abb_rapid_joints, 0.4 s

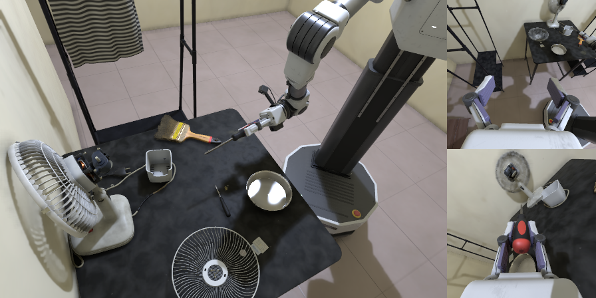R joints 81 25 111 12 112 -123, 461 -499 913, 80 -59 -10, -46 -51 -73, 25. L joints 151 45 120 60 -23 40, 546 274 1194, 51 -69 -51, -81 -59 -2, 96. Torso joints 797. Camera 1068 -445 1533, -63 -12 -77, -30 95 10
T_ROB_R: MoveAbsJ [80.9,24.7,110.5,12.0,112.0,-123.4], vmax, fine, tool0;
T_ROB_R: g_MoveTo 25.0;
T_ROB_L: MoveAbsJ [151.3,45.5,120.1,59.7,-23.2,39.7], vmax, fine, tool0;
T_ROB_L: g_MoveTo 96.0;
Set_torso [796.5];

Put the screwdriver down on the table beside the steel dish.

T_ROB_R: MoveAbsJ [67.7,13.1,99.3,25.9,112.1,-151.9], vmax, fine, tool0;
T_ROB_R: g_MoveTo 0.7;
